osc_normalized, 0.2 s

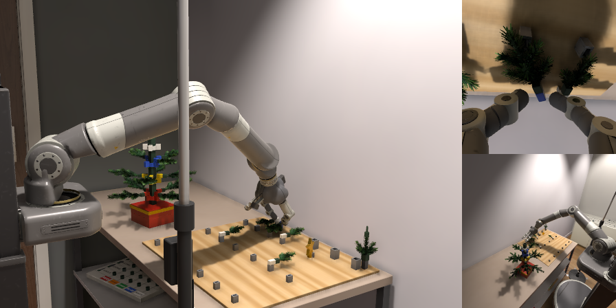R 834 88 822, 42 25 -87, -26 95 14, 26, tips 0 -25 176, 30 125 157, 0 23 178, -30 124 157. Base. Camera -204 -1408 1436, 48 85 -21, 87 -49 1

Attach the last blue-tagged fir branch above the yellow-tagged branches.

[0.006, 0.001, -0.080, -0.012, -0.007, -0.013, 0.76, 0.000, 0.026, 0.000, 0.000, 0.000, 0.000, 0.000, -0.027, 0.000, 0.000, 0.000, 0.000, 0.000, 0.000, 0.000]
